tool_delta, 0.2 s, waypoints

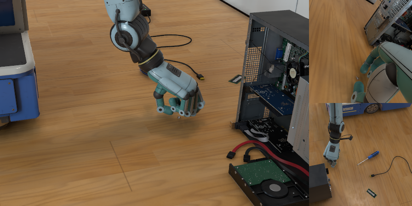R 77 565 980, 1 100 3, 98 0 -20, 12, tips 21 35 128, 21 77 129, 7 52 88, -11 48 79, -26 46 71. Camera 573, 1 47 88, 100 -3 0

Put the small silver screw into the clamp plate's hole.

R500501499495515515501t500500501i500500500m500500500r500500500l500500500
